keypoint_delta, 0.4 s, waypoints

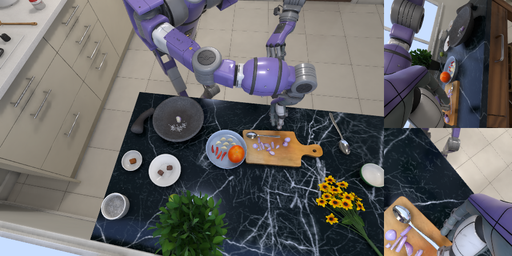R 282 695 326, 6 78 -62, -9 63 77, 18, tips 15 30 125, 23 63 126, 7 63 125, -10 40 66. L 299 613 564, 27 83 -48, 79 9 61, 25, tips 15 -19 125, 15 -74 126, 6 -44 74, -10 -40 66. Camera 773, -7 91 42, 100 7 0

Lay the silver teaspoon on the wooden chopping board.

R470436519499502501499501501t500500500i500500500m500500500r500500500 L500500500t500500500i500500500m500500500r500500500
